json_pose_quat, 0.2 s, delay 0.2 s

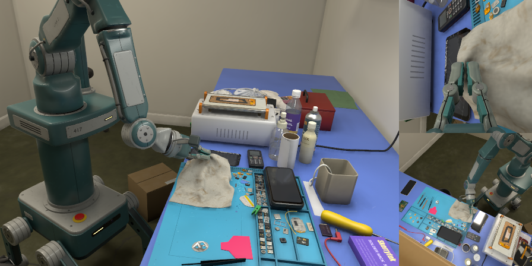R 567 58 51, 49 74 -45, 29 -63 -72, 3. Base. Camera 962 -593 474, -49 76 -43, 83 55 4
{"arm": {"position": [0.567, 0.058, 0.051], "rotation": [0.430, -0.853, -0.019, -0.297], "gripper": 0.003}, "base": [0.000, 0.000, 0.000]}

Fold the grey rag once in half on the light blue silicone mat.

{"arm": {"position": [0.574, 0.044, 0.061], "rotation": [0.545, -0.802, 0.047, -0.238], "gripper": 0.006}}
